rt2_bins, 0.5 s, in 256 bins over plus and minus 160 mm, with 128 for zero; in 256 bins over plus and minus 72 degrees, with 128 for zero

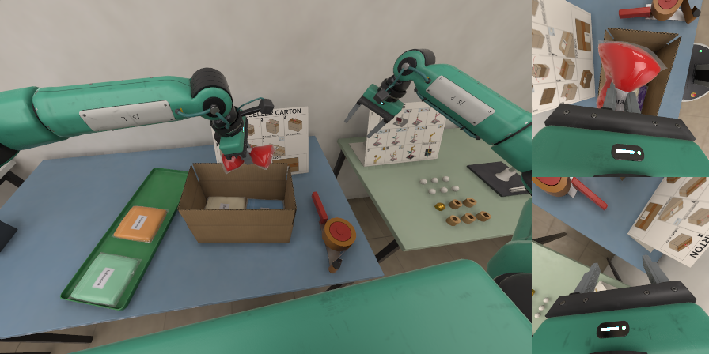R 621 -438 314, 18 25 -95, 69 66 30, 80. L 529 -50 328, 14 -30 -95, -96 20 -20, 14. Base. Head -11 49. Camera 132 -18 698, 64 -13 -75, -20 -98 0

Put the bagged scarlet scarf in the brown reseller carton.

0 128 128 128 128 128 128 70 128 127 94 128 128 128 239 128 128 128 128 128
